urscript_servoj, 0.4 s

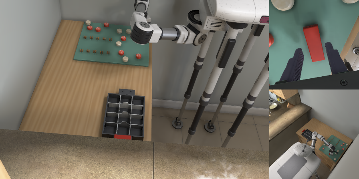R joints -35 106 88 133 77 81 -34, 535 -186 55, 0 0 -100, -89 -46 0, 41. Torso joints 598. Base. Camera 602 1287 1140, -4 -68 -74, -100 -3 8
servoj([-0.6168, 1.8457, 1.5352, 2.3161, 1.3393, 1.4143, -0.5932])
rq_move(160)
set_torso([0.598])
set_base([0.000, 0.000, 0.0000])

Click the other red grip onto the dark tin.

servoj([-0.6111, 1.8356, 1.5584, 2.3205, 1.3625, 1.4015, -0.5970])
